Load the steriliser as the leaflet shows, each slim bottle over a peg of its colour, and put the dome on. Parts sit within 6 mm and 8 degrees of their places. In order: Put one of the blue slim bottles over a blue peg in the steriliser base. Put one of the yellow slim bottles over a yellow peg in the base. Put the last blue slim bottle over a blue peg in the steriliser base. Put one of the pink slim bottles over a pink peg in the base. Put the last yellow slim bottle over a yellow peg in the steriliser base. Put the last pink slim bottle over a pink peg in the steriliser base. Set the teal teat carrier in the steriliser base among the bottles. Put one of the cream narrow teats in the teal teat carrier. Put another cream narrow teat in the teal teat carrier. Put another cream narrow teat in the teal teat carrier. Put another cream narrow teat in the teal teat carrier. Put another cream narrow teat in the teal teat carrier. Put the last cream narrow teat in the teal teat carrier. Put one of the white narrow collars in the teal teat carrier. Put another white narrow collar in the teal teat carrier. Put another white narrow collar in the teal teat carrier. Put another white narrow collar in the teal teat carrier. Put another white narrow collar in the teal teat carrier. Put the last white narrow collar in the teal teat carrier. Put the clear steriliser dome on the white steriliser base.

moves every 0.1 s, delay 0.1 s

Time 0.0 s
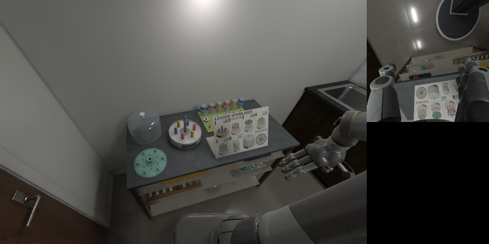C544 R635649328500600500400500499152t500408676i530590678m500590678r470590678e577531265

hold
B500500498
B500500491
B500500482
B500500474
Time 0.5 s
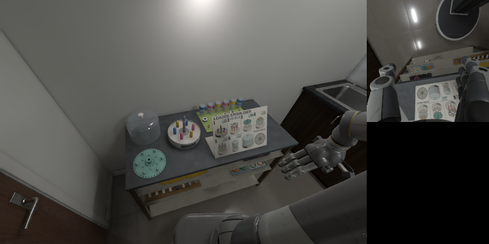C544 R635649328500600500400500499152t500408676i530590678m500590678r470590678e577531265

B500500466
R501500499 B500500458
B500500451
B500500445
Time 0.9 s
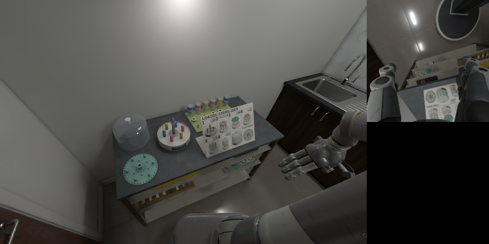C544 R636649328500600500400500499152t500408676i530590678m500590678r470590678e576531266

B500500440
B500500434
B500500429
B500500425
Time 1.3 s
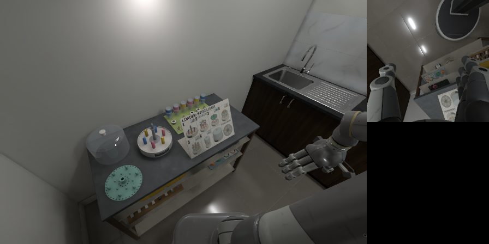C544 R636649327500600500400500499152t500408676i530590678m500590678r470590678e576531266

R500500499 B500500423
B500500422
B500500421
B500500420
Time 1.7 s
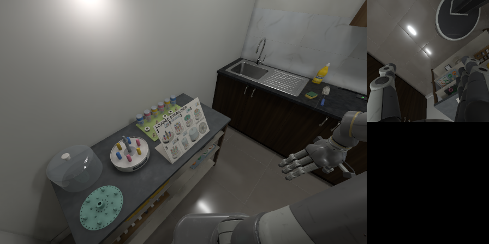C544 R636649327500600500400500499152t500408676i530590678m500590678r470590678e576531266

B500500421
B500500423
B500500426
B500500430
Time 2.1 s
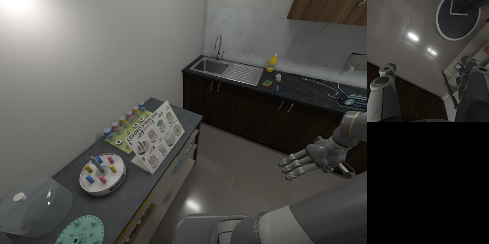C544 R636649327500600500400500499152t500408676i530590678m500590678r470590678e576531266

B500500434
B500500438
B500500445
B500500452
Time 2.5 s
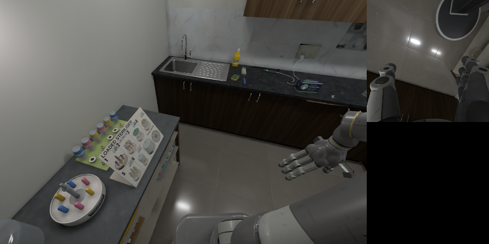C544 R636649327500600500400500499152t500408676i530590678m500590678r470590678e576531266

R499500501 B500500459
B500500466
B500500474
B500500482
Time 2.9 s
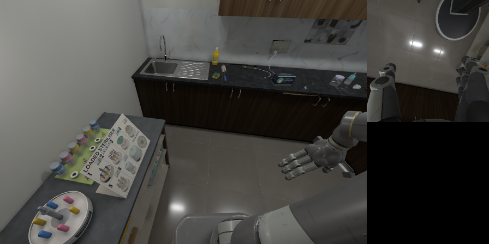C544 R635649328500600500400500499152t500408676i530590678m500590678r470590678e576531266

R499499501 B500500491
B503500498
B512500500
B524500501
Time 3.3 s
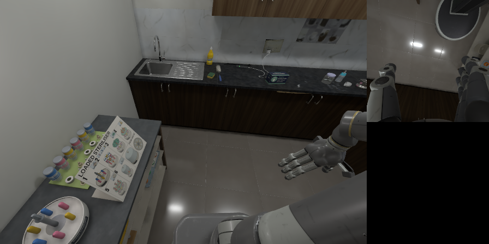C544 R635649328500600500400500499152t500408676i530590678m500590678r470590678e577531265

B536500501
B546500501
B553500501
B559500501
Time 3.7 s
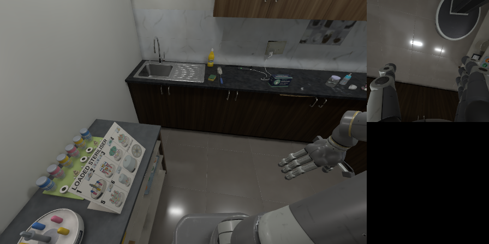C544 R635649328500600500400500499152t500408676i530590678m500590678r470590678e576531262

B562500500
B561500500
B558500501
B553500501
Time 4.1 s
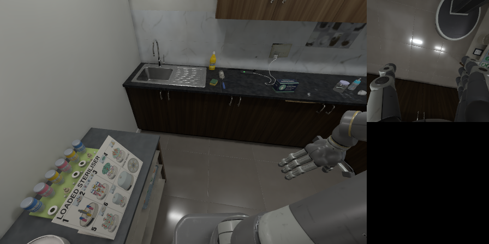C544 R635649328500600500400500499152t500408676i530590678m500590678r470590678e577531262

R500500499 B545500500
B535500500
B523500500
B511500500
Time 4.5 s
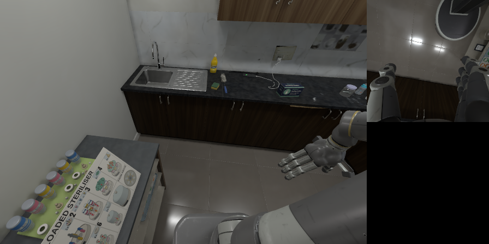C544 R635649328500600500400500499152t500408676i530590678m500590678r470590678e577531263

B503500503
B503500511
B505500521
B508500531
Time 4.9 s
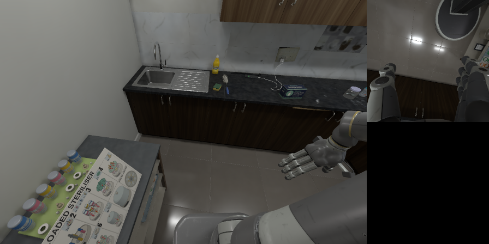C544 R635649328500600500400500499152t500408676i530590678m500590678r470590678e577531265

B511500540
R499500500 B513501549
R499500502 B515501557
B517501562
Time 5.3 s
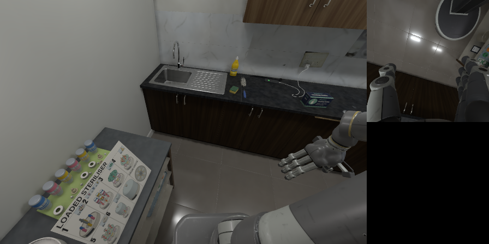C544 R635649328500600500400500499152t500408676i530590678m500590678r470590678e577531264

B518501567
B519501572
B520501575
B521502577
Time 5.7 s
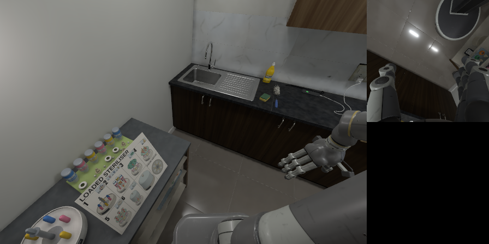C544 R635649328500600500400500499152t500408676i530590678m500590678r470590678e577531263

B522502578
B521502577
B520502574
B520501572
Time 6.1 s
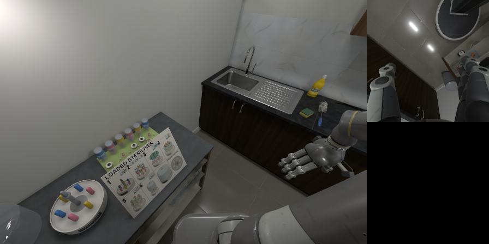C544 R635649328500600500400500499152t500408676i530590678m500590678r470590678e577531263

B519501567
B517501563
B515501557
B513501549
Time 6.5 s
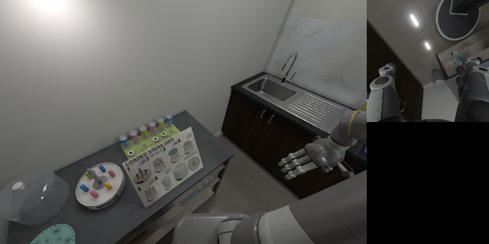C544 R635649328500600500400500499152t500408676i530590678m500590678r470590678e577531264

B511501541
B508501531
R500500499 B506501522
R501500498 B503501513
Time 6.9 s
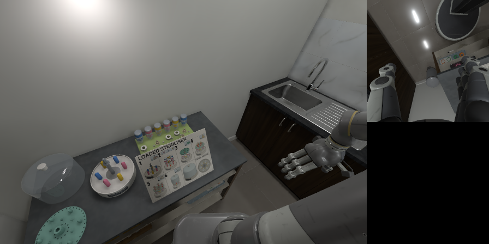C544 R635649328500600500400500499152t500408676i530590678m500590678r470590678e577531265

hold
hold
hold
hold
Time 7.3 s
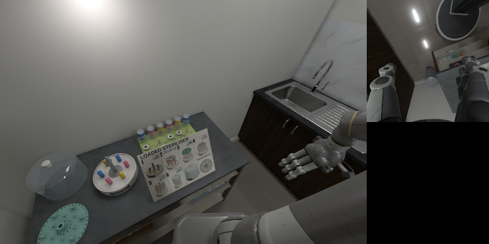C544 R635649328500600500400500499152t500408676i530590678m500590678r470590678e577531266

B500500500
Ri500504498r500504498
Ri500515493r500515493
Ri500524487r500524487
Ri500528483r500528483
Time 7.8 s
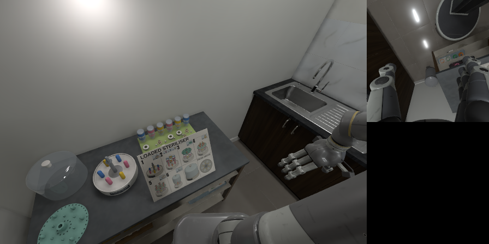C544 R635649328500600500400500499152t500408676i530595676m500590678r470595676e577531265

Ri500522485r500522485
hold
hold
hold
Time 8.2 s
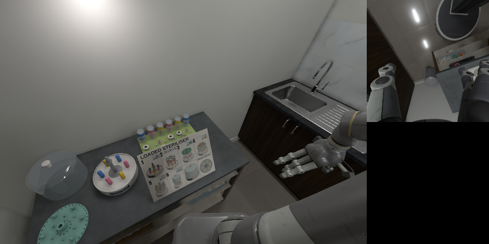C544 R635649328500600500400500499152t500407676i530622659m500590678r470622659e577531265

R492500503500504500500t500503500m500498500
R482499508499508500500t500511500m500489500
R471498513498513500500t500512500m500488500
R464499517498517500500t500511499m500489499
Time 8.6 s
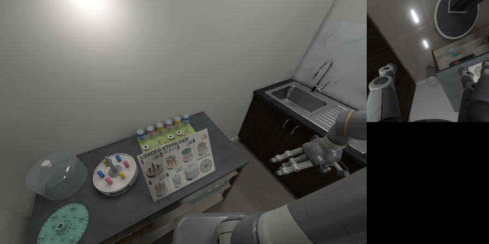C544 R631649330500600499400500505152t500411676i530624657m500586679r470624657e574530267

R462499518498518500500t500509499m500490499
R462499518498518501500t500507500m500489500
R461499518499518501500t500506500m500488500
R461499517499518501500t500506500m500488500
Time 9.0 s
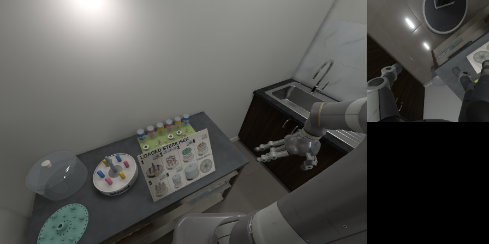C544 R615649337500600496405501532124t500424676i530625657m500571678r470625657e567528271

R461498517499518502500t500507500m500488500
R461498518499518502500t500508500m500488500
R462499518498518502500t500508499m500488500
R462499518498517502500t500509500m500488500
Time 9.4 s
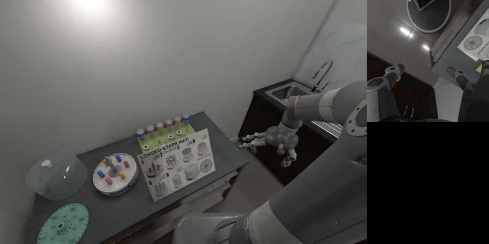C544 R598648345497600495418500557103t500431676i530625657m500557678r470625657e562527274

R462499518499517502500t500509500m500489500
R462499518500518502500t500510500m500495500
R462499517499518502500t500510500m500495500e499501506
R461499518499518502500t500510500e500501507
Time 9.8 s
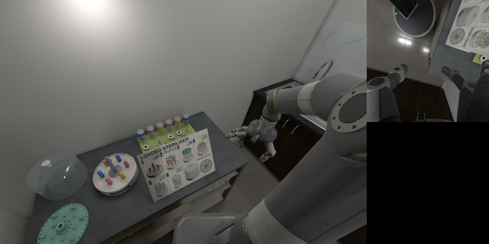C544 R580648353493600494437500578081t500440676i530625657m500545678r470625657e560527277

R462499518500518502500t500509500m500498500e499501507
R461498518500518502500t500501500m500496500
R462498517500518502500t500508499i500496504m500485497r500496504
R462499517500518502500t500505500i500501500m500501500r500501500
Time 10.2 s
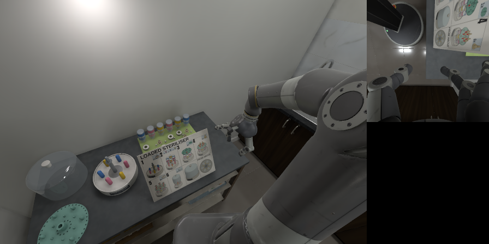C544 R563647362489599495462500592069t500450676i530625657m500542678r470625657e559527281

R462499518500518503500m500504501
R461499518500518503500t500503500m500508501
R462499517500518502500
R462498517501518502500m500501500
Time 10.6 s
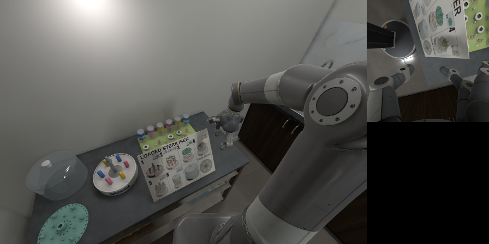C544 R545647370485599498489500599064t500454676i530624658m500541678r470624658e558528286

R461498517501518503500
R461499517501518503500
R462499518501518502500
R462499517501518502500
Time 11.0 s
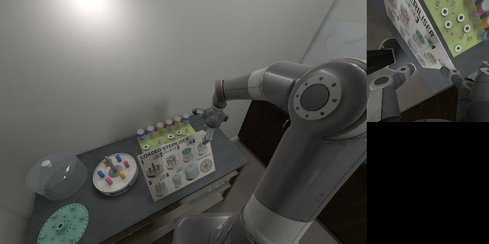C544 R528646378483598503517500599064t500455676i530624658m500542678r470624658e555529291

R461499517501518502500
R461499517501519502500
R461500517502518502500e491505514
R461500517502518502500
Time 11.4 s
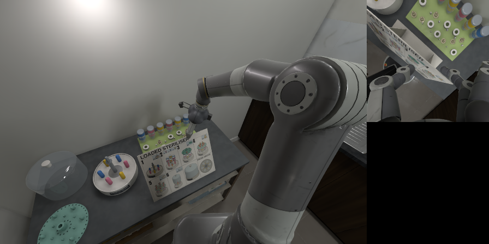C544 R510646386482598508545500590064t500455676i530624658m500542678r470624658e550531297

R462500517502518502500
R461501517502518502500
R461504517502518502500
R461508517502518501500
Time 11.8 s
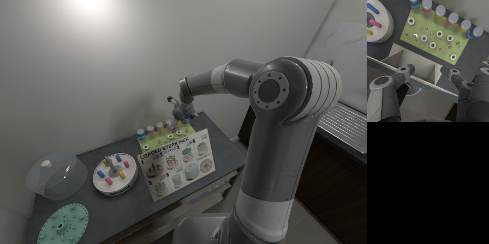C544 R493646394483597515568500574064t500455676i530624658m500542678r470624658e544534304

R461515517502519501500
R461521517502519501500
R461525517502518501500
R461526517503518501500
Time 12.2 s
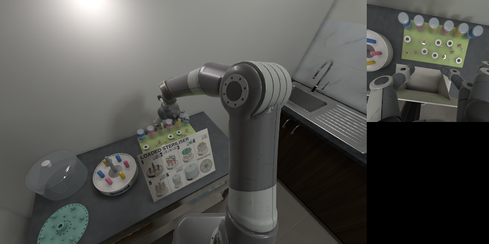C544 R476652402487597521586500551064t500455676i530624658m500542678r470624658e533539314

R461526517503518501500
R461526517503518501500e462525518
R461527518503518500500e460528517
R461527518503518500500
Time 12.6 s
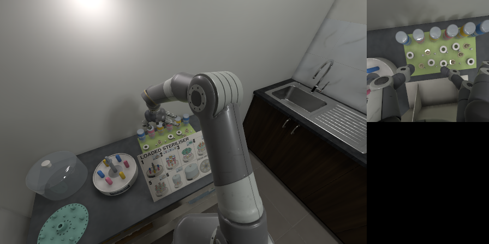C544 R458664410493596527597500525064t500455676i530624658m500542678r470624658e516549323

R461526517503519500500
R461526517503518500500
R461527518503518500500
R463526518503518500500
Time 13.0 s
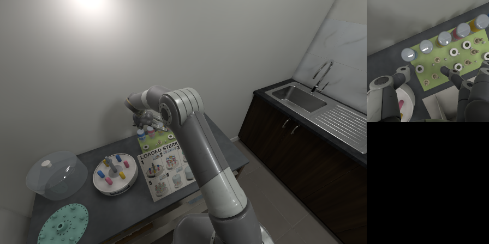C544 R440676418501595531600500497064t500455676i530624658m500542678r470624658e497566329

R469522515503515500500
R476516511502511500500
R485510507502507500500
R492506504501504501500
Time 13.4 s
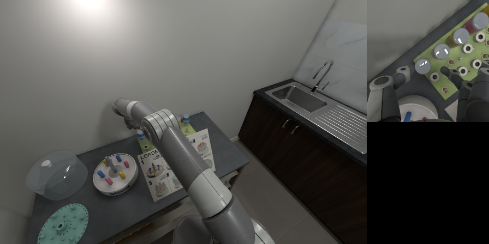C544 R426685424509594532596499474064t500455676i530624658m500542678r470624658e481588332

R496503502
R499501502
hold
R500500500
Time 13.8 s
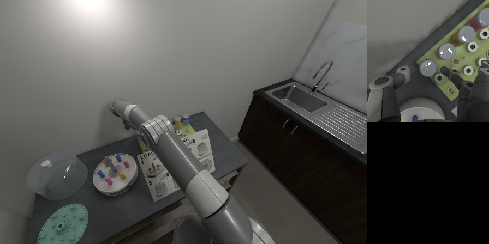C544 R424687425510594532595500470064t500455676i530624658m500542678r470624658e479593332

hold
hold
R501511499501501499500
R502521498
R501524499
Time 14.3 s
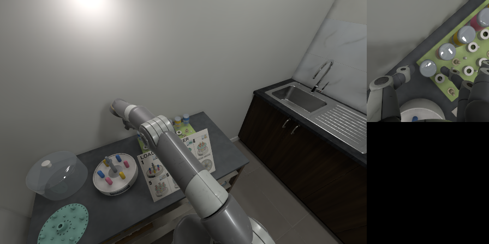C544 R424689425510594533595500470064t500455676i530624658m500542678r470624658e478594332

R501520500
R501514500
R500507500
R500504500
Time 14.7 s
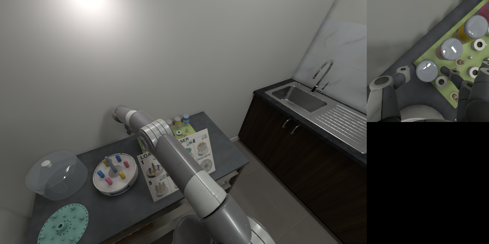C544 R424698425511594533595500469064t500455676i530624658m500542678r470624658e478598332

hold
hold
hold
Rt500504500m500496500
R500500500t500512500m500488500
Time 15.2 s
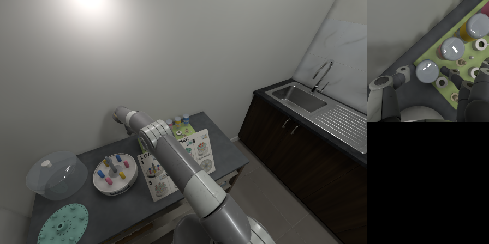C544 R424699425511594533595500470064t500455676i530624658m500542678r470624658e477599333

Rt500512500m500488500
Rt500502500i500500499m500497500r500500499
Rt500505499i500499501m500493498r500499501
Rt500508498i500495504m500487496r500495504
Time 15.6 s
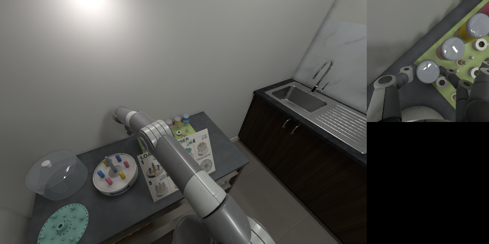C544 R424699425511594533595500470048t500463676i530624658m500534679r470624658e477599333

R500499500t500510498i500493506m500485496r500493506
R500492500t500511498i500491507m500485497r500491507
R500482500i500492506r500492506
R501469499i500493505r500493505
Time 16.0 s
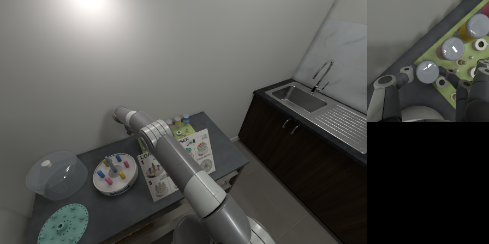C544 R424698425511594533595500470044t500464676i530616664m500532677r470617664e478598332

R500459498i500493504m500485496r500497502e507477497
R497453495500499500500i500494504
R495455489499497500500i500494504r500501499
R487468474499494500500i500494504
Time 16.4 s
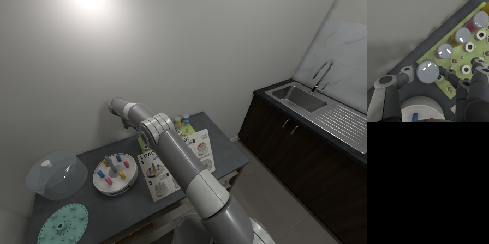C544 R423681424510594534595500470044t500465676i530607670m500532678r470606671e480588330

R480482461500490500500i500497502
R477490455500489499500
R477492455500489499500
R477494455500488500500
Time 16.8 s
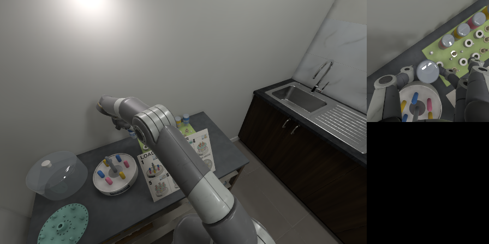C544 R416671409506594534599500483044t500465676i530603673m500532678r470603673e480573322

R478494455499488500500
R478495455499489500500
R478498458499490500500e499488486
R482502465499492500500
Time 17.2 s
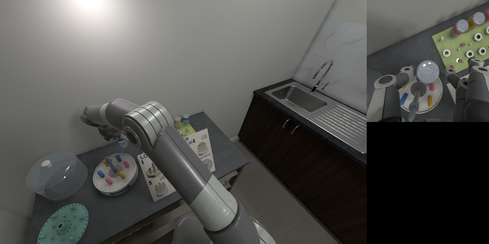C544 R405668389500594535600500502044t500465676i530603673m500532678r470603673e479564312

R488504476499494500500
R492503485500496500500
R496502492500498500500
R498501496
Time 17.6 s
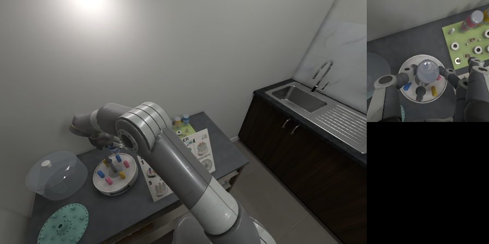C544 R399670377496594534599500512044t500465676i530603673m500532678r470603673e478561308

R499501498499499500500
R500500499
hold
hold
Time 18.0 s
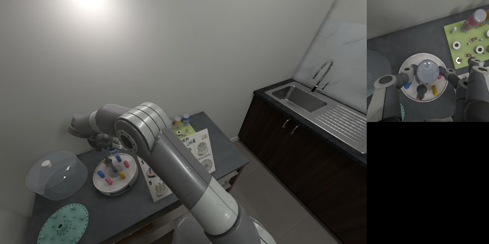C544 R398670376496594534599500513044t500465676i530603673m500532678r470603673e478561308

hold
R500510500501500501500
R500521499
R501530499501500500500
R500532500
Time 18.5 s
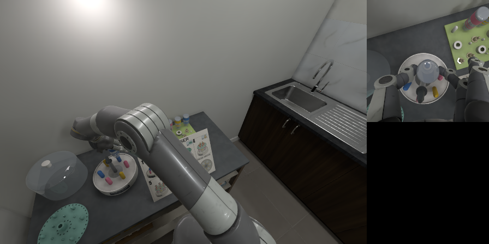C544 R398675376495594534599500513044t500465676i530603673m500532678r470603673e477563309

R500526500
R501517500
R501510500
R500506500
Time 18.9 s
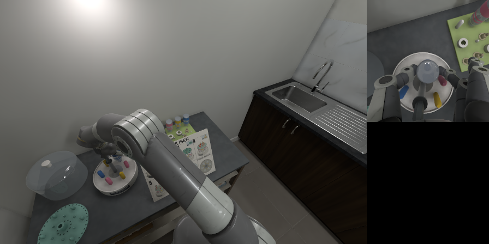C544 R398686376495594535599500513044t500465676i530603673m500532678r470603673e473568310

R500502500
R500501500
hold
hold
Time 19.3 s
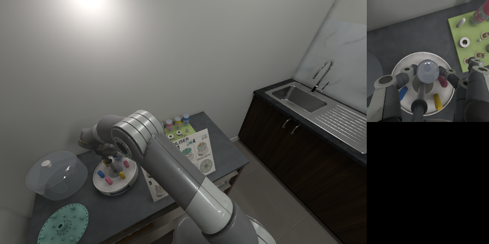C544 R398688376495594535599500513044t500465676i530603673m500532678r470603673e473569310

hold
Rt500505499m500492498r500503498
Rt500501500m500499500r500501500
Rt500498500m500501500
Rt500497500m500502500
Rt500496500m500503500
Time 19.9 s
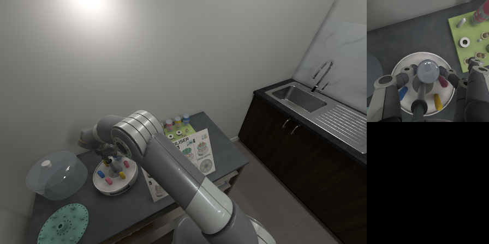C544 R398688376495594535599500513047t500464676i530603673m500534678r470603674e473569310

Rt500494500i500506496m500506500r500506496
Ri500511492r500513491
Ri500515489r500513491
Ri500513491r500512491
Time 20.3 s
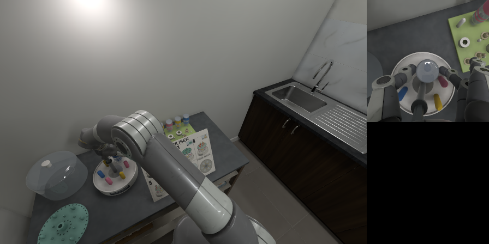C544 R398688376495594535599500513056t500459676i530608670m500539678r470608670e473569310

Ri500511491r500510492
R501496500i500507494r500508493
R501489500i500505496
R501479500
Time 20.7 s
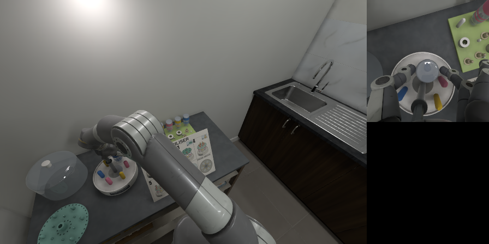C544 R398687376495594535599500513059t500457676i530622659m500540678r470622659e473569310

R503469502i500501499r500503497e511486499
R512470510500502500500e515486503
R526479523500505500500
R534491532499507500500r500504496
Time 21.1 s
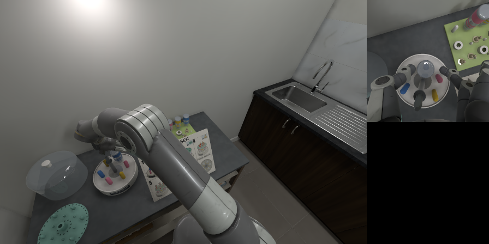C544 R400676378496593536599500512060t500457676i530624658m500540678r470622660e478563310

R537499535499507500500
R538503535500507500500
R538505534500508500500
R538505535500508499500r500503497
